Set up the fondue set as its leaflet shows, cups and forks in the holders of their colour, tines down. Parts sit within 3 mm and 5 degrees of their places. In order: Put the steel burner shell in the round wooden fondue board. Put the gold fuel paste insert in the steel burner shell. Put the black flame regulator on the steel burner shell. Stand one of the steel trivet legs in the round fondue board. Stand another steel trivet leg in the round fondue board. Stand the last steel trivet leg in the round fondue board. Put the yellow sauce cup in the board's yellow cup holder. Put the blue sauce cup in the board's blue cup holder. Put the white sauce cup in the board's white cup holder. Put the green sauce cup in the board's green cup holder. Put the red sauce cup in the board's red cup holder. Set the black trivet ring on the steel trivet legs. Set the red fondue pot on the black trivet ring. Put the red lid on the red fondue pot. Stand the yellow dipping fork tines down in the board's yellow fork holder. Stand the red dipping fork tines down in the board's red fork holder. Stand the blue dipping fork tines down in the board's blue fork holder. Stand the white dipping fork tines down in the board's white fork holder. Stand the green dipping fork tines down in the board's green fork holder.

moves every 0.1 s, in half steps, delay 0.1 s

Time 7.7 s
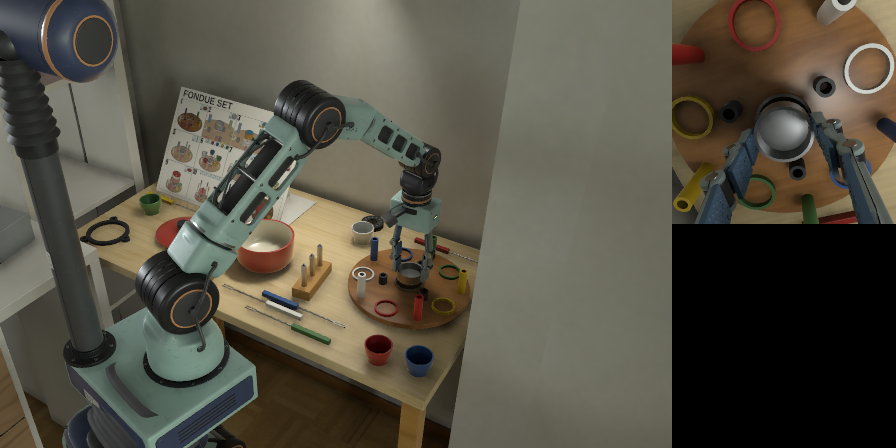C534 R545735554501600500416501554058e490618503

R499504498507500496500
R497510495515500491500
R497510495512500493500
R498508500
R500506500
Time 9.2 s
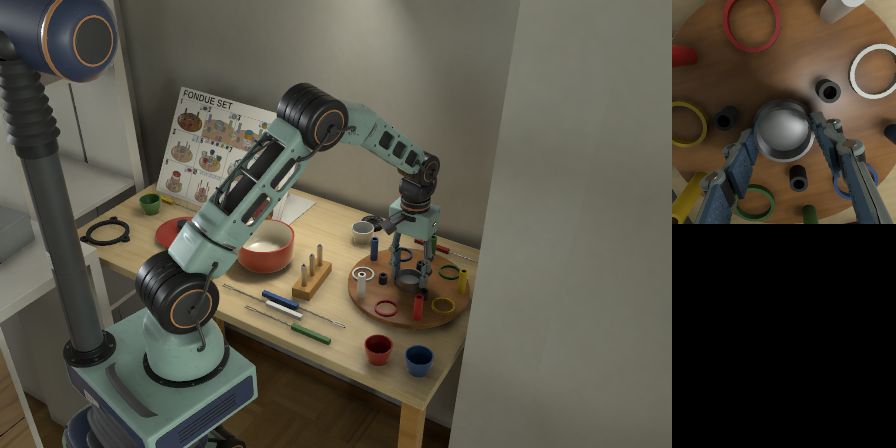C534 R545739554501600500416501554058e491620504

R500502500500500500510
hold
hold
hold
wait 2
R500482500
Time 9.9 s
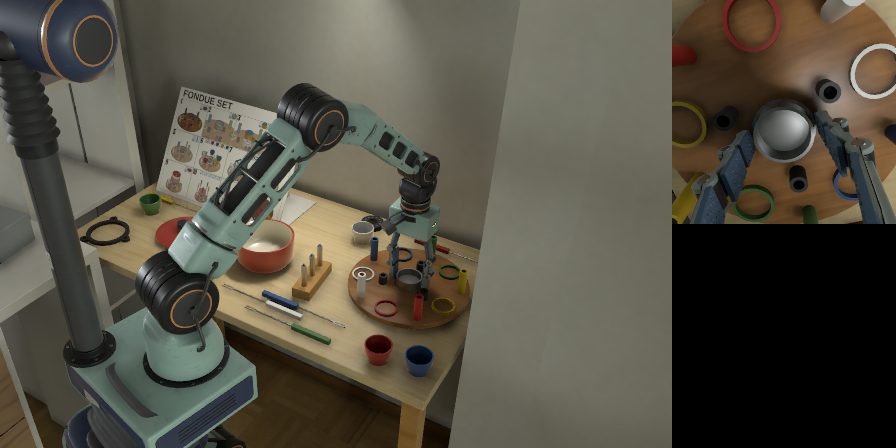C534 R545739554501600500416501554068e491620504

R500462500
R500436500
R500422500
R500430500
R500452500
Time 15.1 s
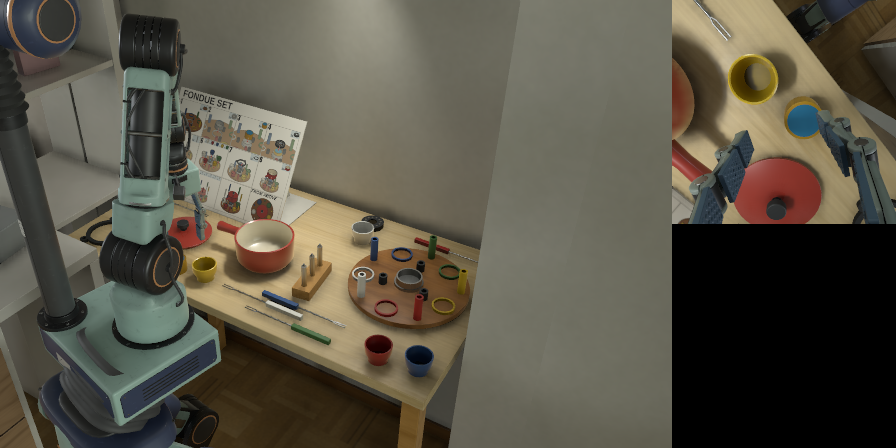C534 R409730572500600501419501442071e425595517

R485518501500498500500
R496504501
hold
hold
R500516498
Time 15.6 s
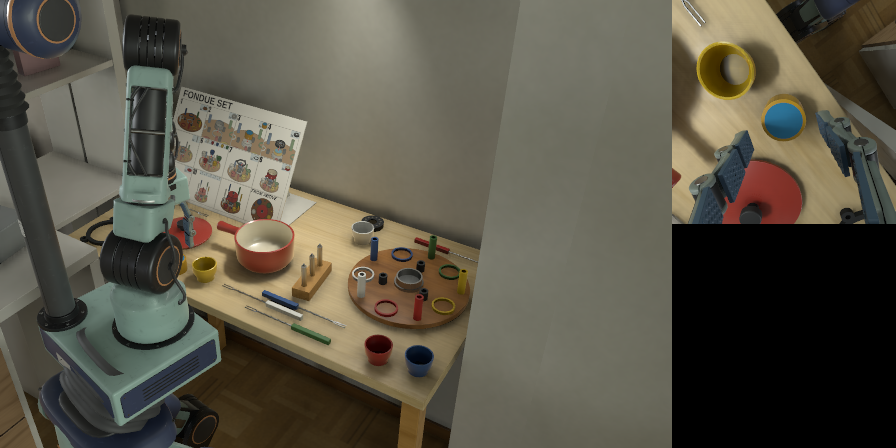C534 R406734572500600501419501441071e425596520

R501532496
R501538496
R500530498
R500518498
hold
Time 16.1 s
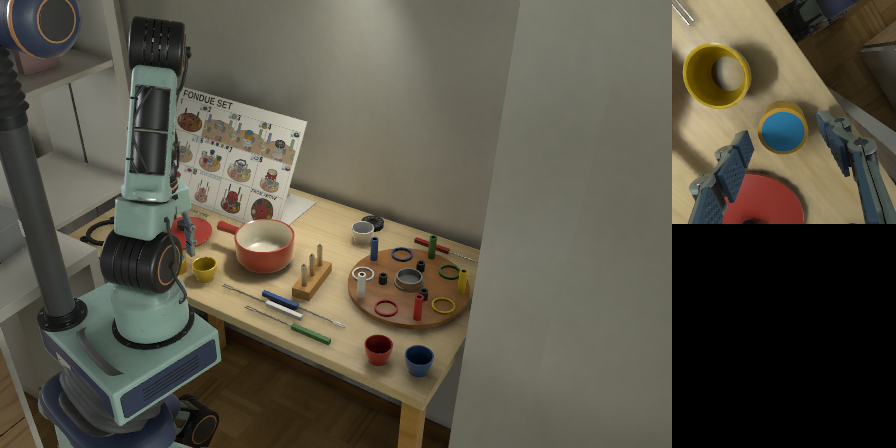C534 R406741572500600501420501441071e425599526

hold
R500500500500500500470
hold
hold
hold
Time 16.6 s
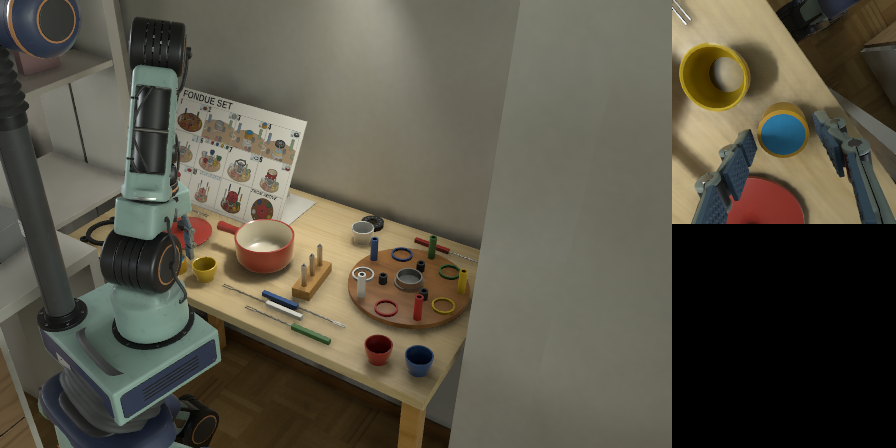C534 R407741572500600501419501441053e425599526

hold
hold
hold
hold
R503482505500502500500
R508464510500506500500
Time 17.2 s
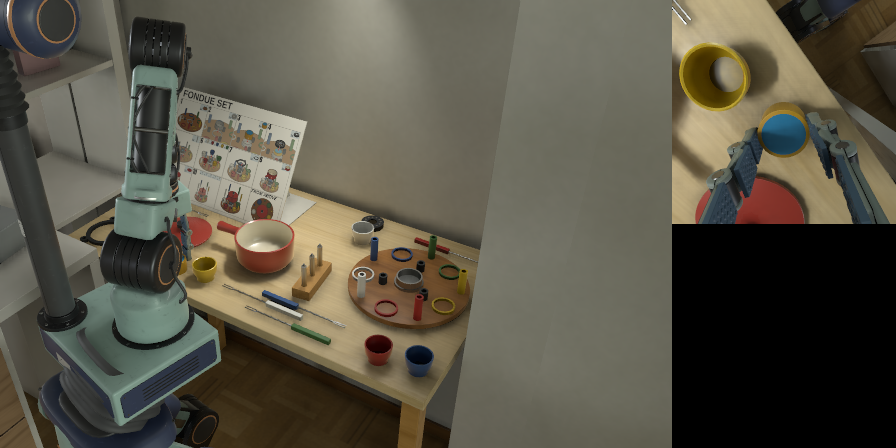C534 R407740572500600501419501441050e425598525

R525442516500514500500
R544430521500520500500
R565430520500522502500
R585438515500524500500
R595452509500524500500
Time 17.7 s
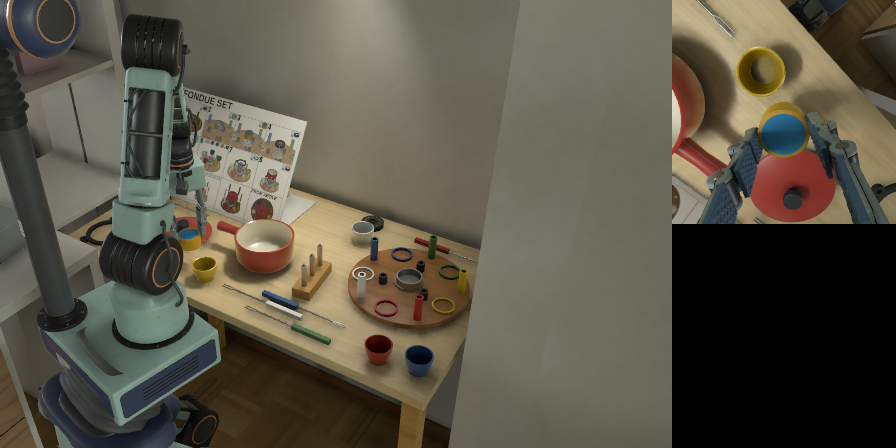C534 R420723577500600501410500456050e427593512

R602458505500524498500
R603468499499524498500
R606472497499524498500
R609478494500524500500
R609480492500524500500
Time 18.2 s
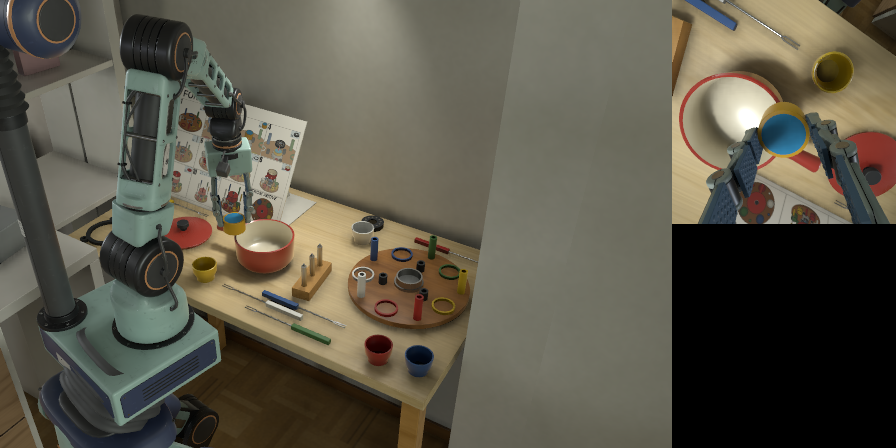C534 R449714577500600501403500478050e431592508

R605484491500524498500
R605488491499524498500
R608492488499524498500
R611494486500524498500
R607496483500524498500
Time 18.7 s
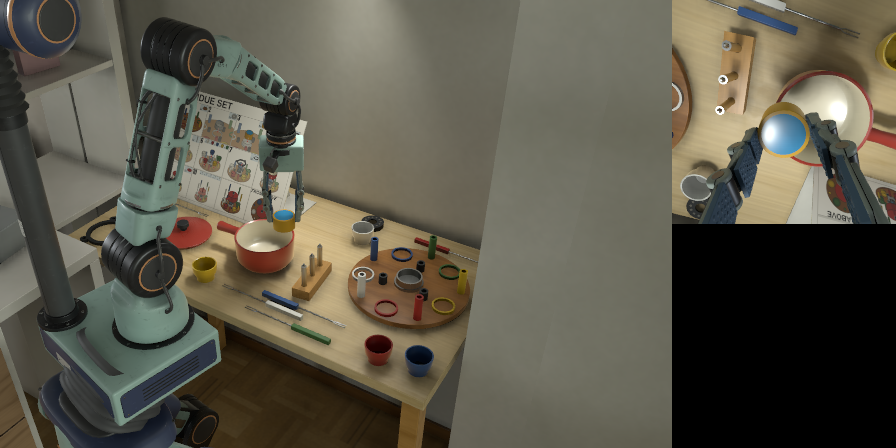C534 R478711574500600500400500500050e440595509

R607498483500526498500
R607502483500526498500
R606504481500524500500
R608508479500524498500
R607512477500524498500
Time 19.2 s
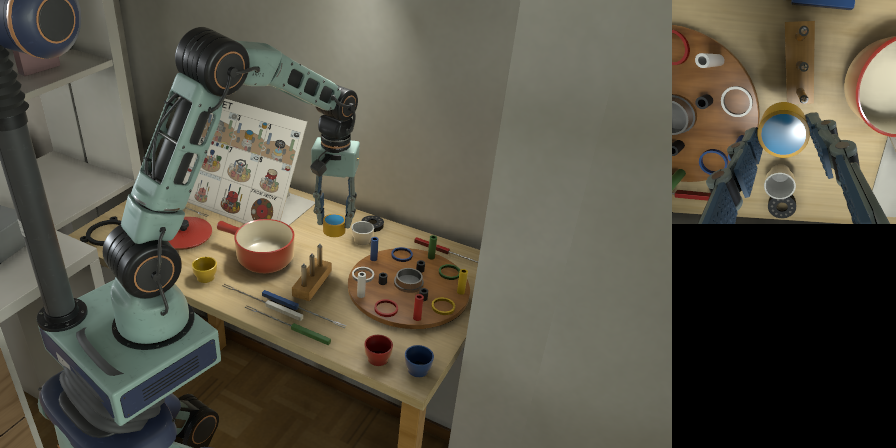C534 R507712569500600500403500523050e453601513

R605516477500524498500
R601520474500524498500
R600526469500524498500
R597532466500524498500
R583542463500522498500
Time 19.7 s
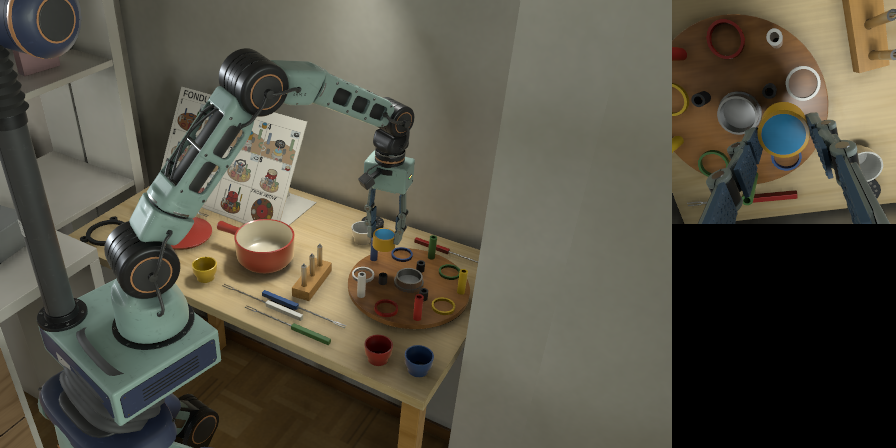C534 R535718561500600500411500545050e469612516

R567550461500518498500
R541546467500512498500
R518536476
R503518486
hold
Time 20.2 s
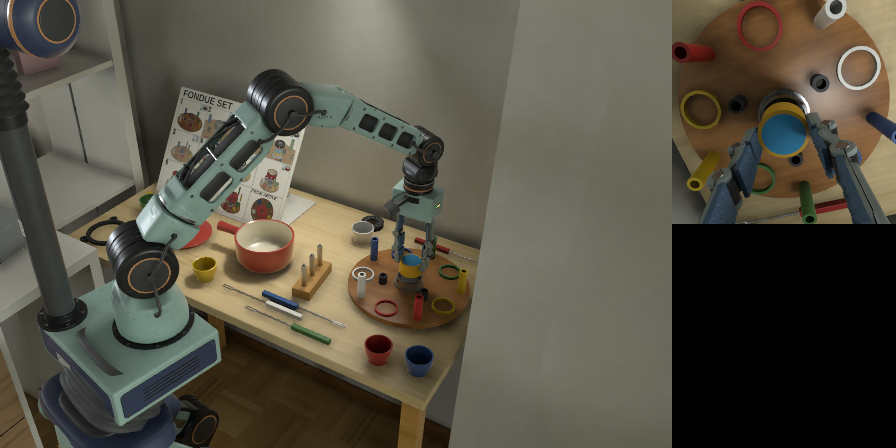C534 R545729553500600500415500553050e477618515

hold
hold
R498502501508500494500
R496504501515500489500
R496504499512500493500
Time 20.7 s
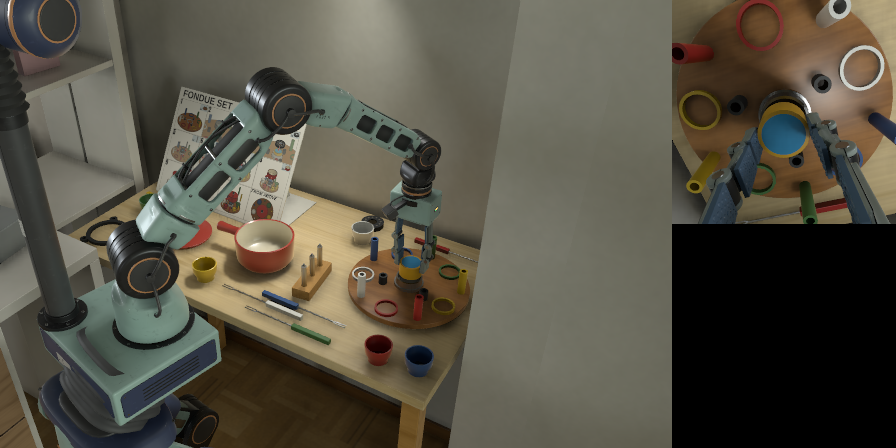C534 R544729553505600505415501553050e475615513

R498506500
R500508502
R500508500
R500506498
R499504498
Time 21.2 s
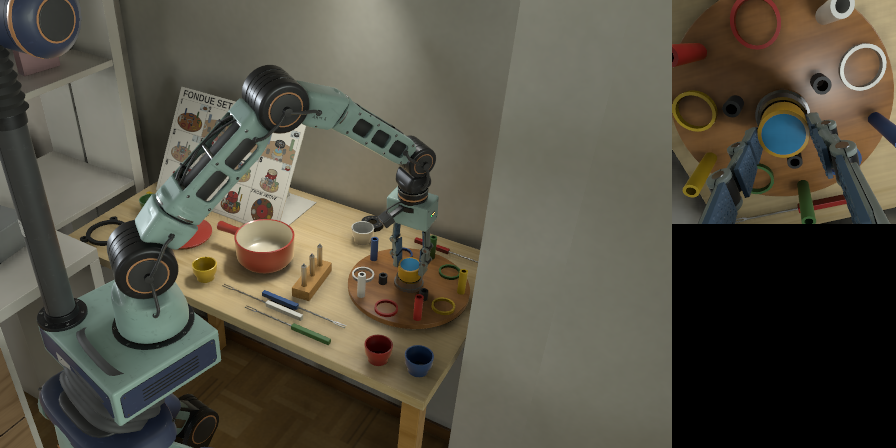C534 R544731553505600507415501553050e475615512

R499504498
R500504498
R500504500495500503500
R501504502490500506500
R502510507490500506500
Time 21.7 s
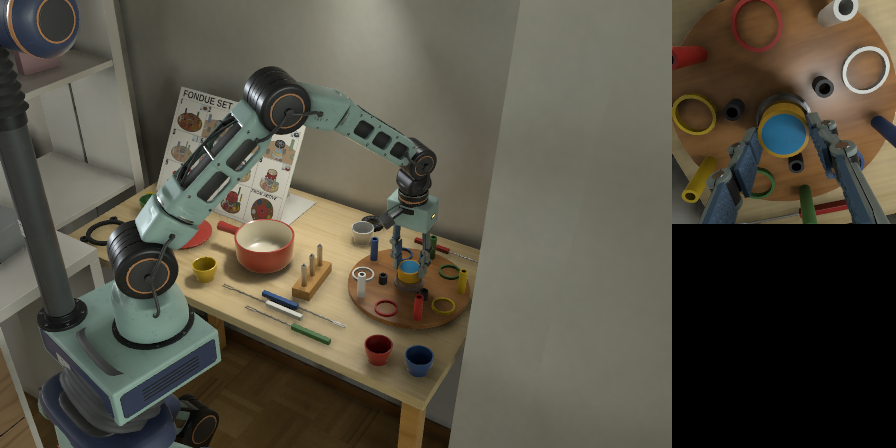C534 R544732553503600504415501553050e476617514

R502516507493500504500
R501518502
R500514500
hold
R500502500
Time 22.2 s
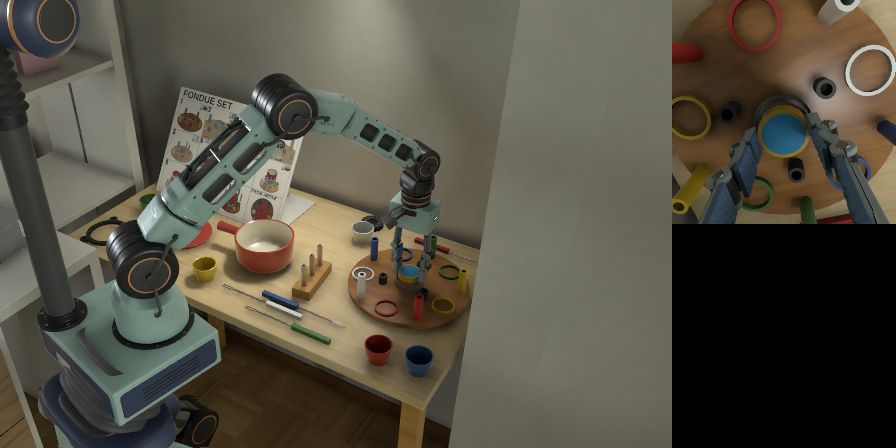C534 R544736554501600501415501553050e478620516

hold
hold
R500502500500500500510
hold
hold
hold
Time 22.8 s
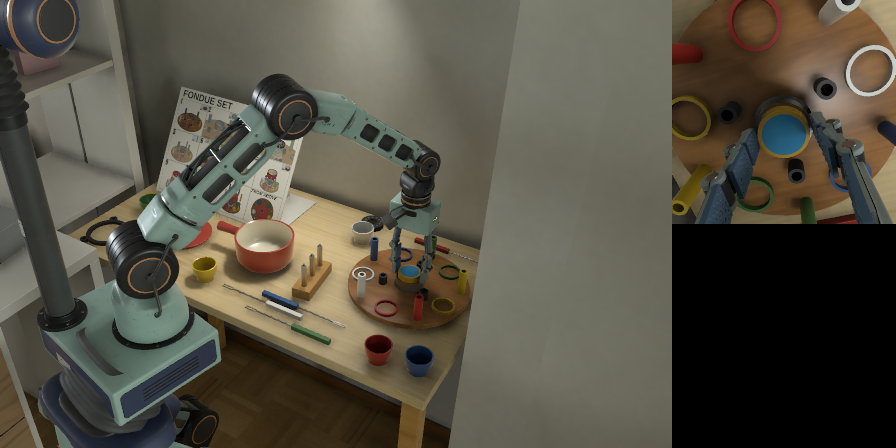C534 R544736554501600500415501553060e478621516

hold
hold
R500486500
R501470504
R507460529502500499500
R510462558502500499503
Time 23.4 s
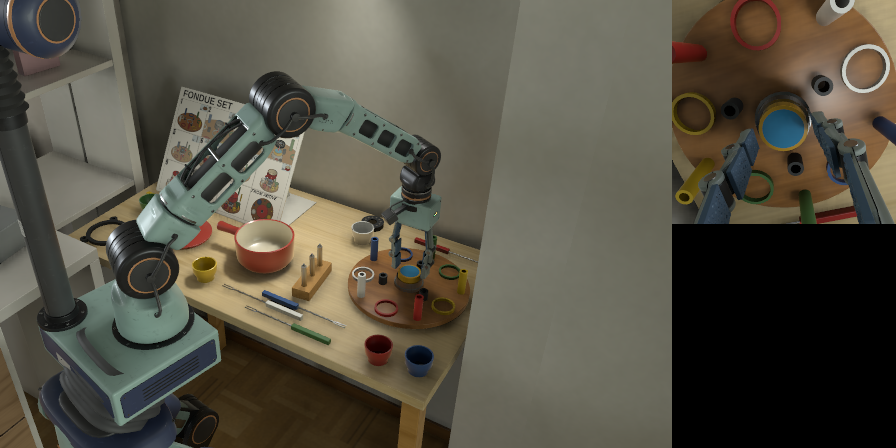C534 R545731556502600501415501553060e477619516

R503472581505502497500
R492482591505502497507
R485490595505502497500
R482496598507500496505
R478500598507500496500
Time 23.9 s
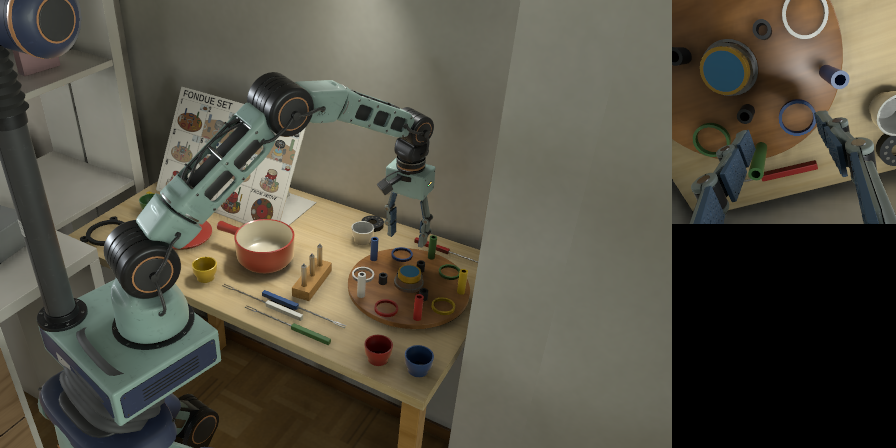C534 R543726581504600506416501554073e476624526

R476502597507502496504
R472508598
R470512596505500497500
R469518591507500496500
R466522586507502496500
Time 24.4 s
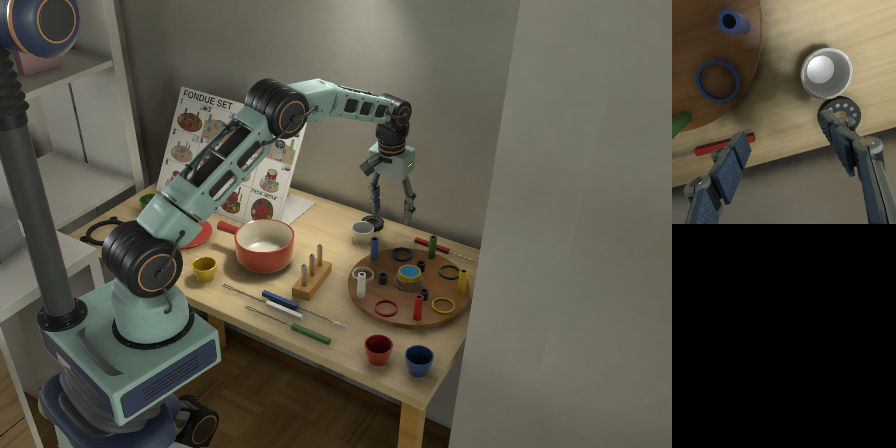C534 R536728606508599510417501555077e472632539

R462532579507502496500
R463540565507500496503
R472538536
R482528514
R493516504
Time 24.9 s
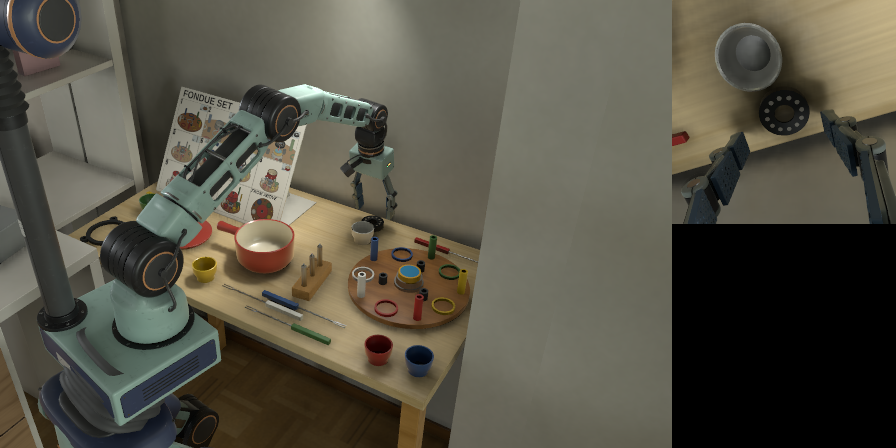C534 R527737620510599514417501556080e469637546

hold
hold
hold
hold
R500516498
R500530498
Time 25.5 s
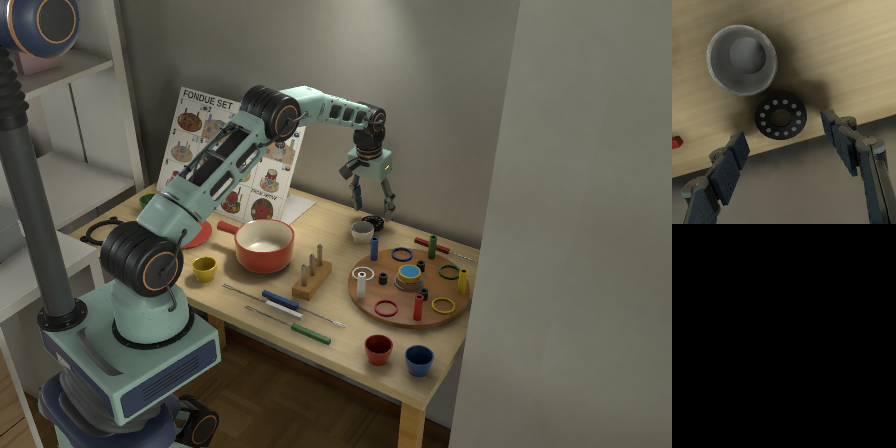C534 R527739620510598514417500556080e469638546

R500534498
R500528498
R500518498
hold
hold
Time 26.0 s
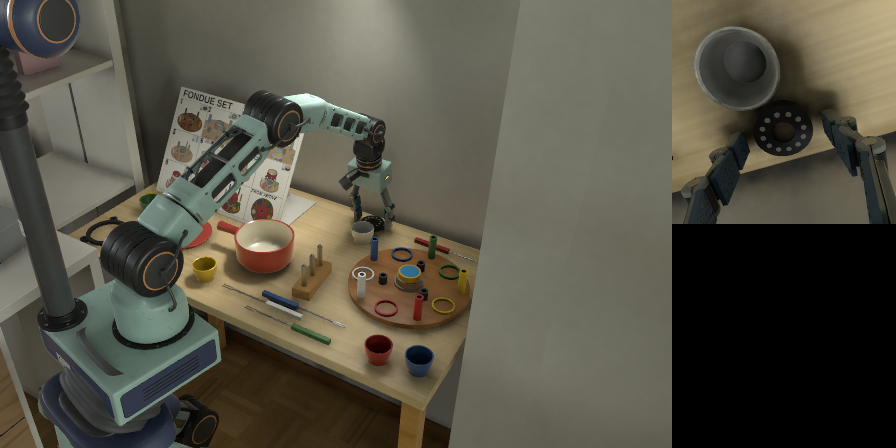C534 R527745620510598514417500556080e470641547

R500500500500502500469
hold
hold
hold
hold
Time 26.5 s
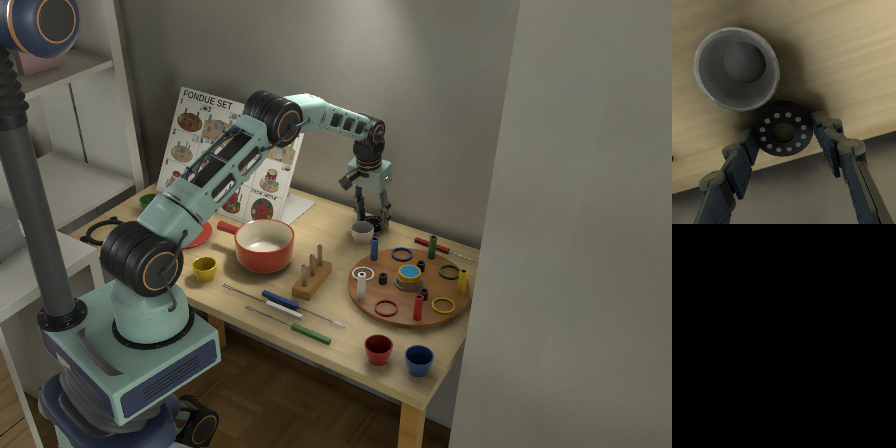C534 R527745620510598514417500556059e470641547

hold
hold
hold
R502482500
R507464498
R518440486
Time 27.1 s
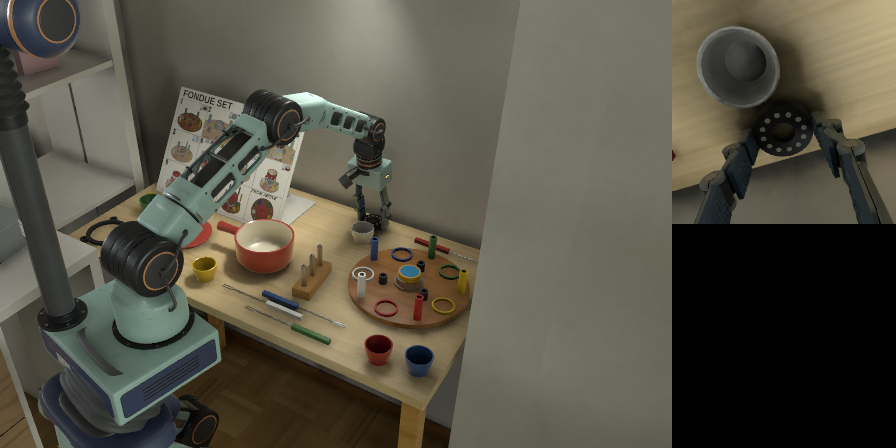C534 R528741620510598514417500556059e470639547

R526428471500498500500
R531424450
R532434430
R535448416
R533460409
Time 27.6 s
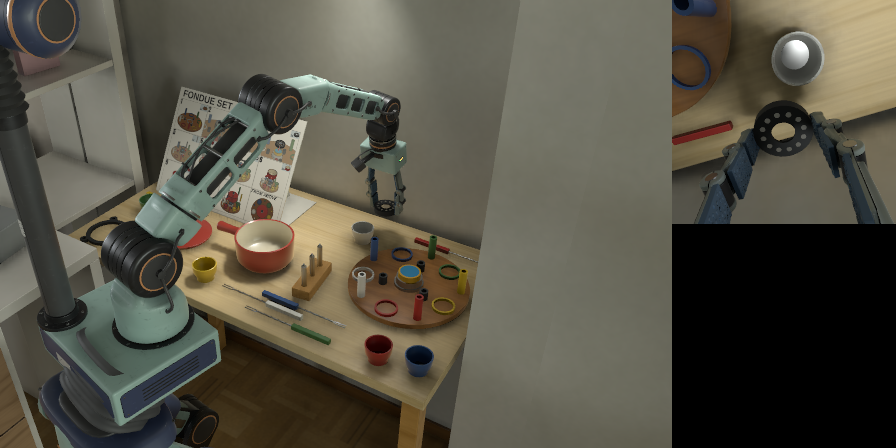C534 R536724605511598515417500556059e471626535

R530472404
R529480400
R525490399
R524498395
R520506394
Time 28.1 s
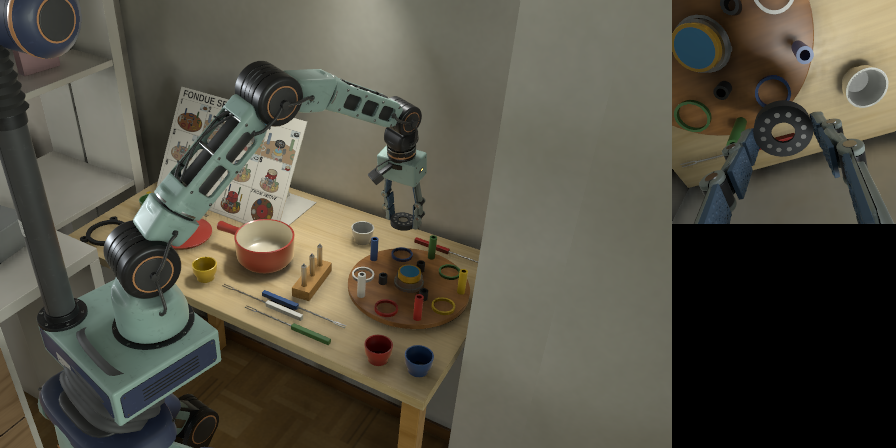C534 R543719577510598515417500556059e471615519

R517514399498498500500
R509528407
R501538420
R495538447
R491532471
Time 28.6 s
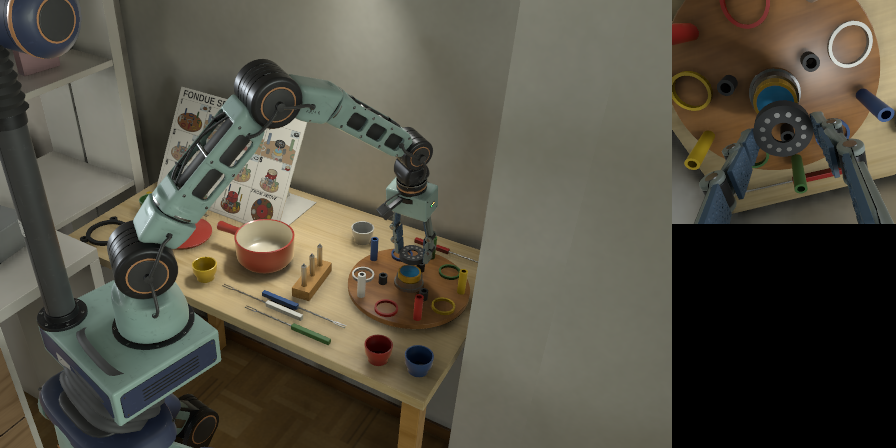C534 R545727555510598515416501555059e473612509

R492520490
hold
hold
hold
R499506498507500496500
R497510495515500491500
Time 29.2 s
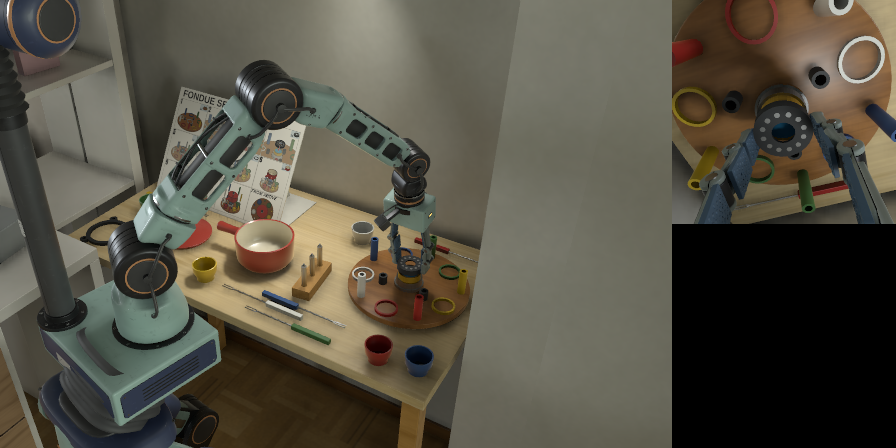C534 R544730554511598515416501555059e473611508

R499510496512500493500
R500508500
R500508502
R500504500
R502502500
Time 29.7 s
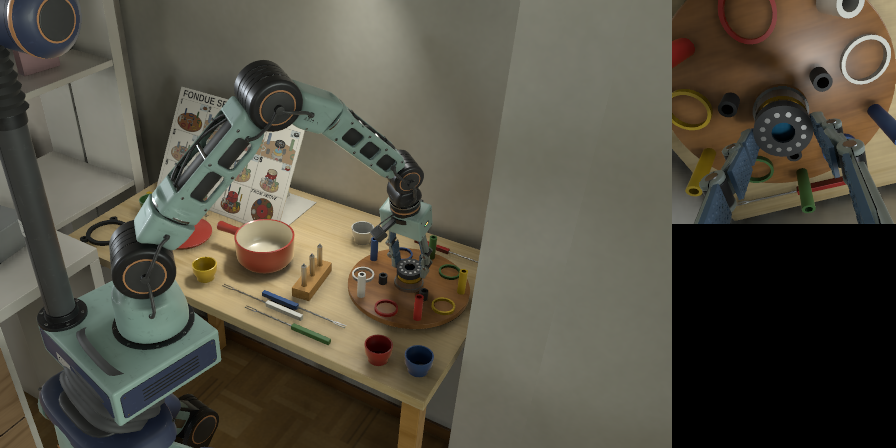C534 R544732553515597521416501555059e473611505

R501504502
R501506502495500503500
R502506500490500506500
R501508502490500508500
R500512502492500506500
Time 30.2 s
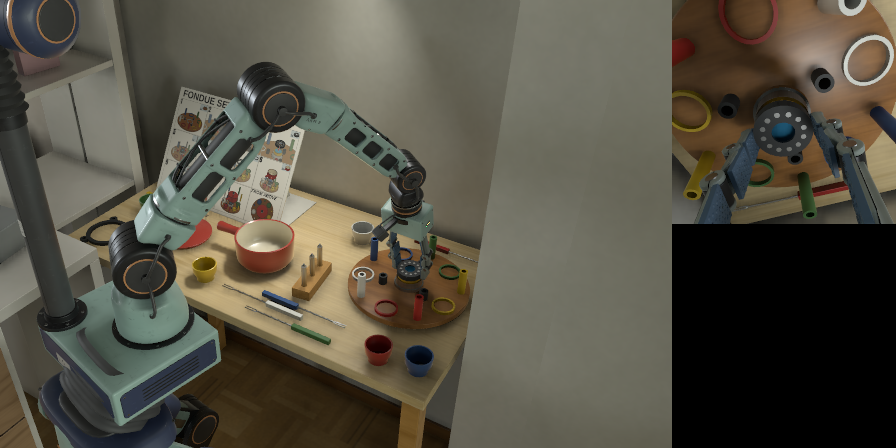C534 R544733554511598517416500555059e475613508

hold
R500502500498500500500
R500502500
hold
R500502500500500500510
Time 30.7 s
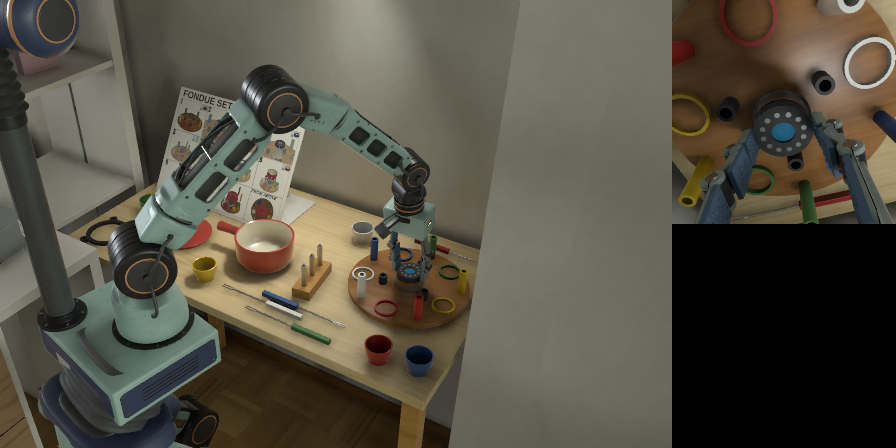C534 R544735554510599514416501555059e475614510

R500502500500500500509
hold
hold
hold
hold
R500484500
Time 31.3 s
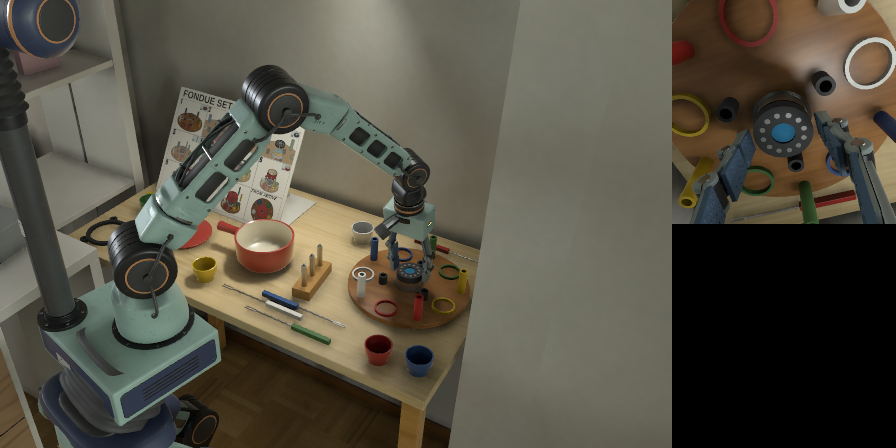C534 R544735554510599514416501555068e475614510

R493470502
R469460509498496501500
R440458518495494505486
R420460523493492504500
R411466525490492506475
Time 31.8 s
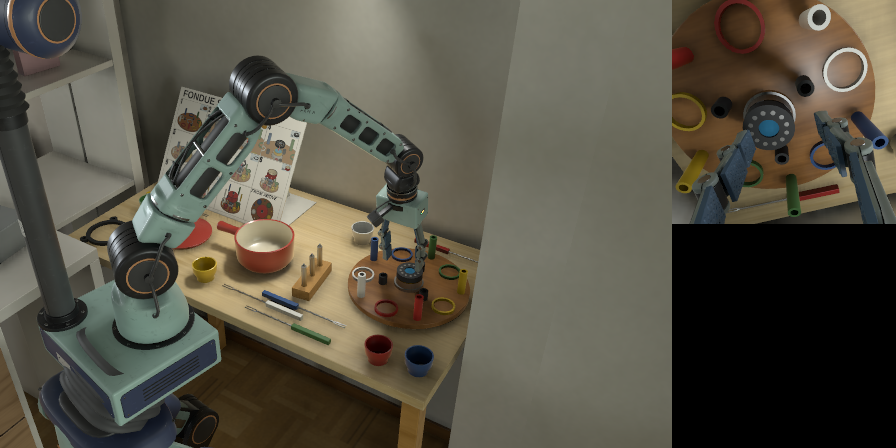C534 R536726556508599512415500552062e466607510

R407472526490492506500
R407480526492492506486
R404486528492490506500
R404490528492490506500
R409494527493492504500
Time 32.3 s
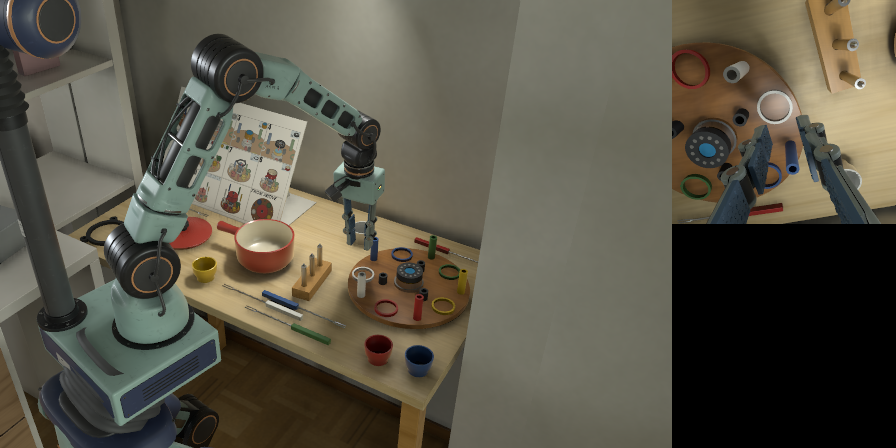C534 R510720563503600505411500545030e453600512

R420498523493494504500
R438500518495496503500
R458500512497498503500
R480500505
hold
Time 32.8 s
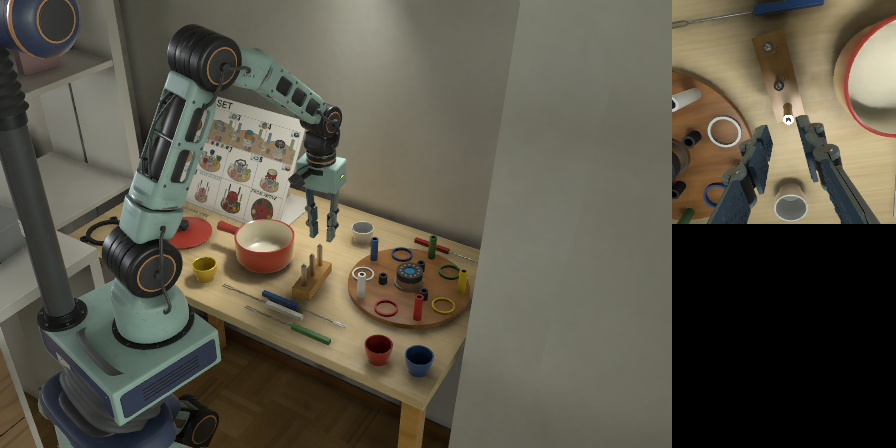C534 R493719568501600500409501541030e447598513

hold
R500500500
R500502500
R500514500
R500528500
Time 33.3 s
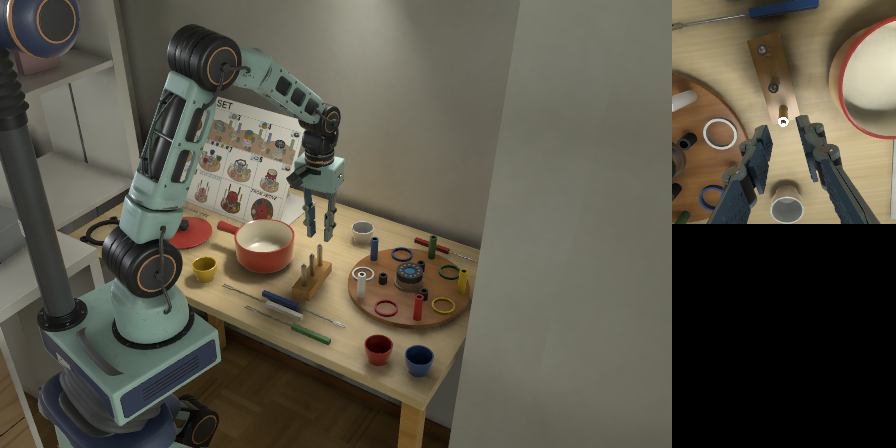C534 R493720568500600500409500541030e448599514

R500544500
R500550500
R500542500
R500530500
R500516500
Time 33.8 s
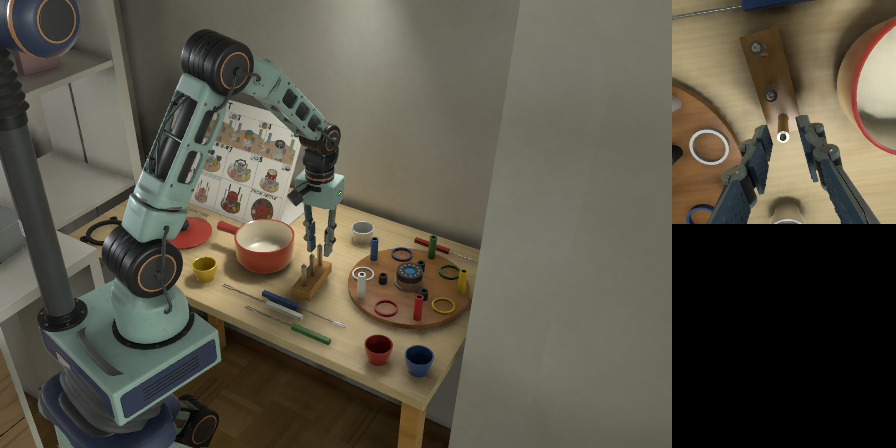C534 R493731568500600500409500541030e452602518

hold
hold
R500498500500498500470
hold
R500500500
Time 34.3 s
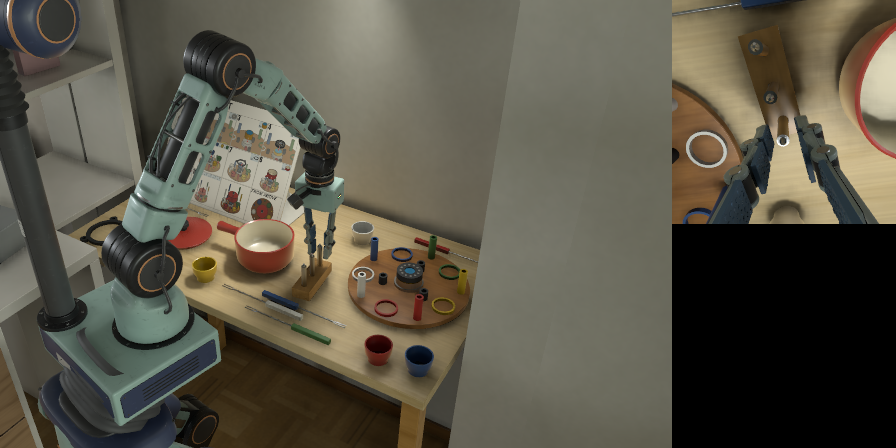C534 R493732568500600500408500540016e452602518

hold
hold
hold
hold
hold
R500484500
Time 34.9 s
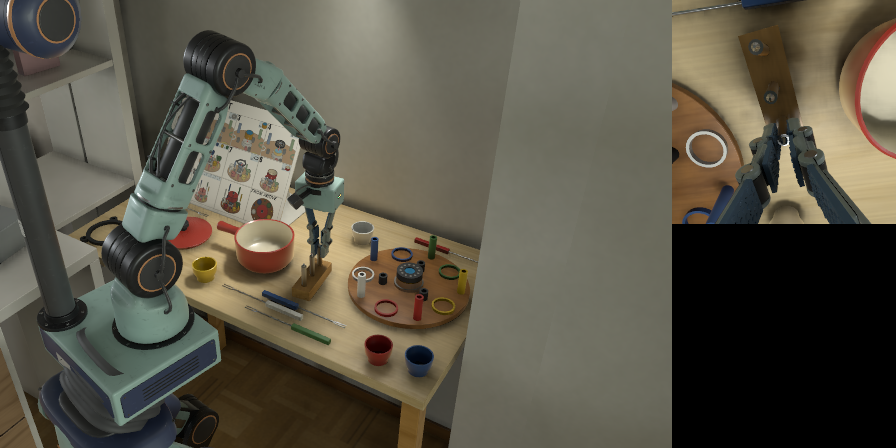C534 R493732568500600500408500540011e452602518

R502464499500502500500
R511440499500506498500
R523426499502512499500
R552430498502518499500
R580442495502522499500
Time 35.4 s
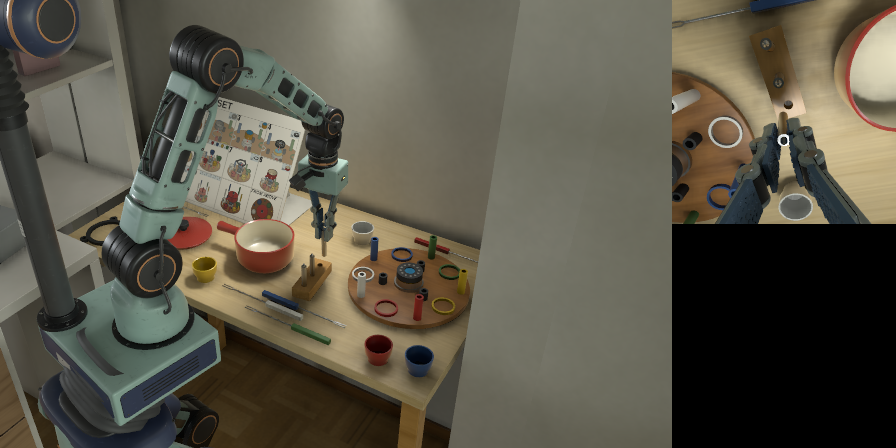C534 R498717568502600502412501548011e448599513

R600458496504524499500
R607472494505522497500
R609486494505522497500e552528505
R611494495503524495500
R610506496503524495500
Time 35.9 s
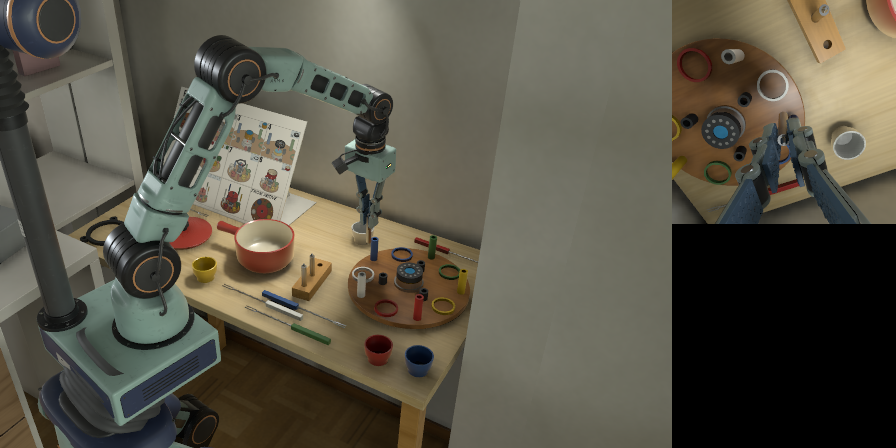C534 R527710566504600504425500566011e460605514

R606516497505522495500
R598530496505520495500
R586540495503520495500
R556544498501514494500
R527536500501508496500
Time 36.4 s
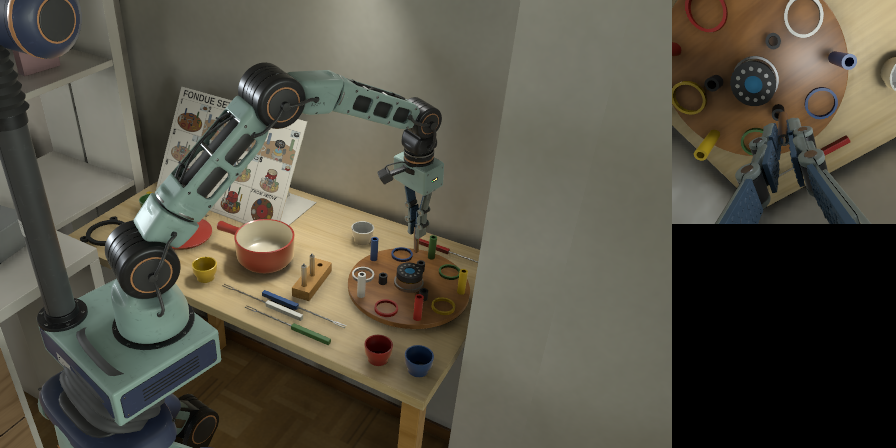C534 R550718566507600506438500578011e474618519

R508520500
hold
hold
hold
R500508500502500500500
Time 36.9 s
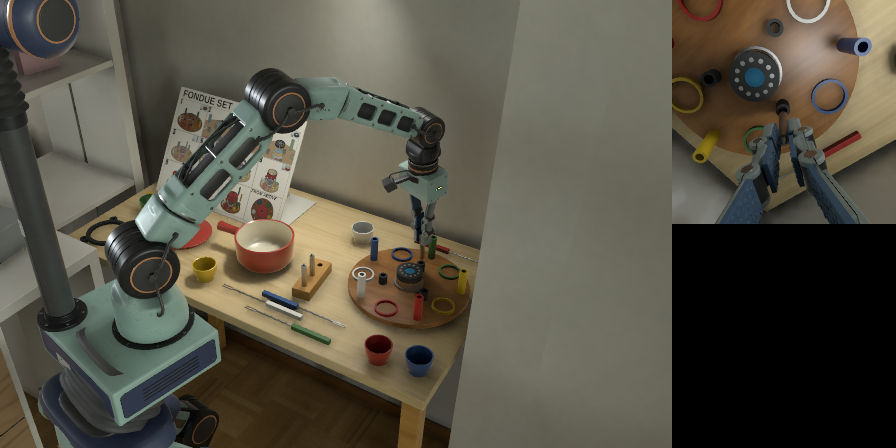C534 R552721566508599506439500579011e475619519

R500514500
R500514500
R500510500
R499506498
R497502497
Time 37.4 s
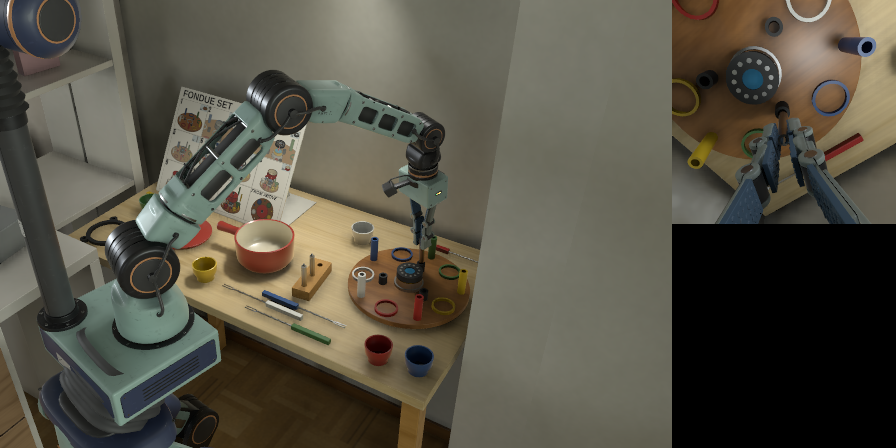C534 R551724565508599507439499579011e476620519

R496500499
R500502500499500504500
R505504503494500509500
R509508506491500512500
R507512506491500510500
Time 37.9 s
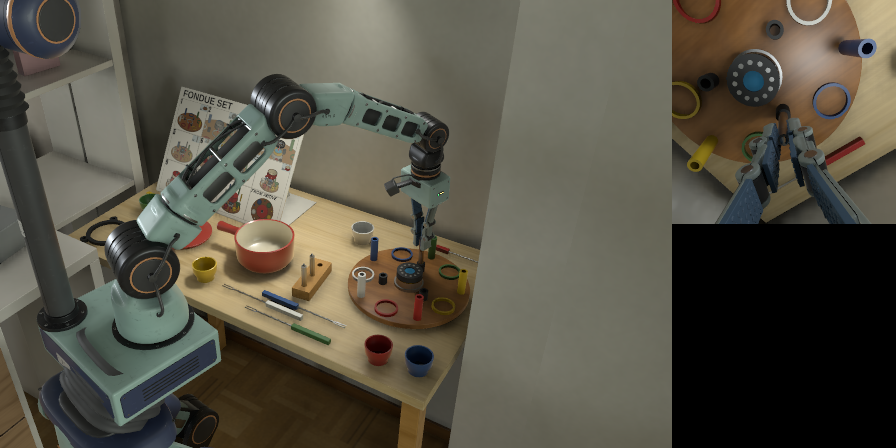C534 R552724566503600503439499579011e479625522

R503516503
R501514502
R500514500500500500500
R500512500
R500510500
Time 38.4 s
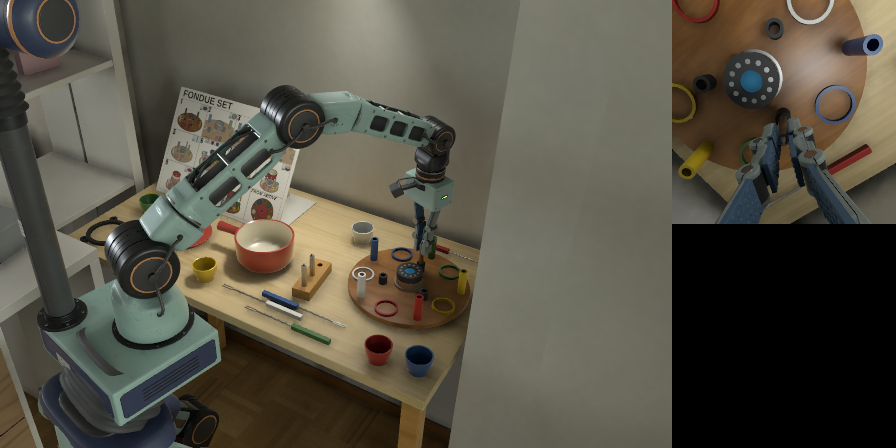C534 R553729566500600501439499579011e481629523

hold
hold
hold
R500500500500500500511
hold
hold
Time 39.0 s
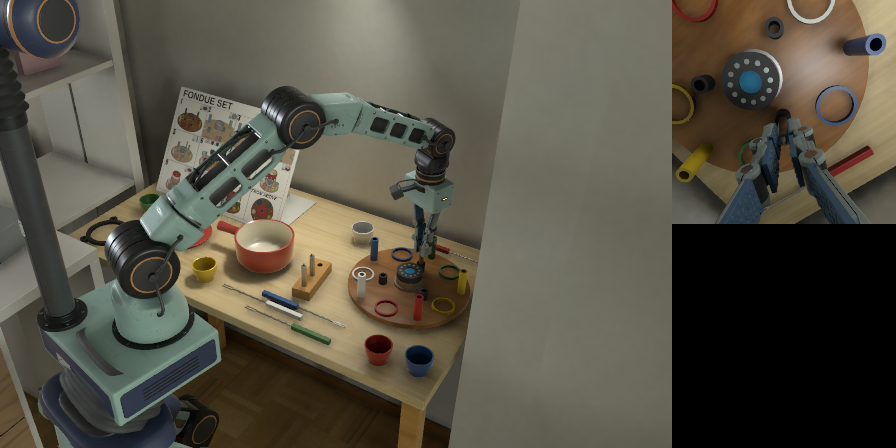C534 R553729566500600501439499579019e482629524

hold
hold
hold
R500486500
R500470500
R498450500
